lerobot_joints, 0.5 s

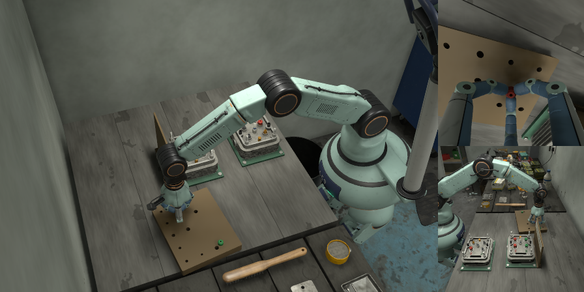R joints -1 46 67 0 59 99, 606 12 42, -1 0 -100, -14 -99 0, 12, tips 0 -14 131, 12 7 131, -12 7 131. Torso joints 238. Base. Camera 791 885 1287, -24 -64 -73, -94 34 1
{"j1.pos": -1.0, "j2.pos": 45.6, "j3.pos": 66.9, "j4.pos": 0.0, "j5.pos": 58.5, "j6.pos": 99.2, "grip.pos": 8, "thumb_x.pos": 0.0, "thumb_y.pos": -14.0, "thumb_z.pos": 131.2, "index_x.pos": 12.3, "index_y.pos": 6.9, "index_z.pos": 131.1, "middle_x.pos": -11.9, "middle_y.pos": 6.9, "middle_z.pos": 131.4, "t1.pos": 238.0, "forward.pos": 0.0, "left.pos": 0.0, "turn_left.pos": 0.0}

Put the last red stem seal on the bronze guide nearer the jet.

{"j1.pos": 1.2, "j2.pos": 32.0, "j3.pos": 76.6, "j4.pos": 0.4, "j5.pos": 62.5, "j6.pos": 101.6, "grip.pos": 0, "thumb_x.pos": 0.0, "thumb_y.pos": -9.0, "thumb_z.pos": 128.5, "index_x.pos": 5.3, "index_y.pos": 3.1, "index_z.pos": 126.5, "middle_x.pos": -5.0, "middle_y.pos": 2.5, "middle_z.pos": 126.6, "t1.pos": 238.1, "forward.pos": 0.0, "left.pos": 0.1, "turn_left.pos": 0.0}
